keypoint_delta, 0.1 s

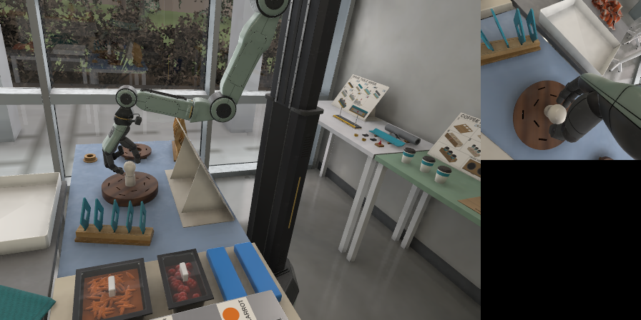R -364 602 1091, 38 90 22, -78 44 -44, 51, tips 19 21 149, 30 91 150, 8 91 150, -14 48 79. Base. Camera 1486, 5 44 90, 99 -11 0

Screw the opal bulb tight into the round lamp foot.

R512500485467499548489503508t500500500i500500500m500500500r500500500 B500500500
